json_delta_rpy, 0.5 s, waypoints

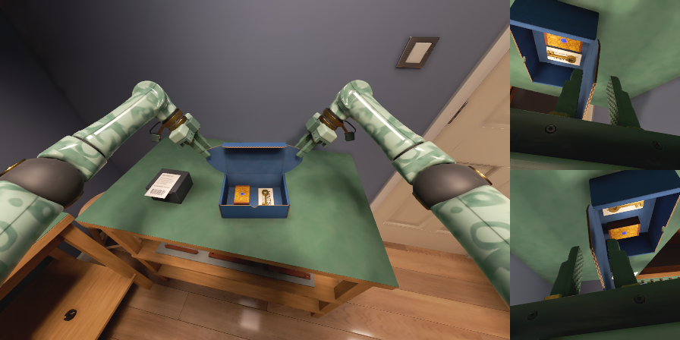R 641 -166 193, 4 53 -85, -100 3 -3, 30. L 648 155 192, 3 -53 -84, 100 2 3, 30. Base. Camera 165 -1 540, 74 -2 -68, -2 -100 0

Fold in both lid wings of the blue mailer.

{"right": {"position": {"x": 0.1, "y": 4.0, "z": -6.0}, "rotation": {"roll": -0.2, "pitch": -0.4, "yaw": 0.1}, "grip": 0.00}, "left": {"position": {"x": -0.1, "y": -4.0, "z": -4.0}, "rotation": {"roll": 0.0, "pitch": -0.2, "yaw": 0.3}, "grip": 0.00}, "base": {"forward": -0.1, "left": 0.0, "turn_left": 0.0}}
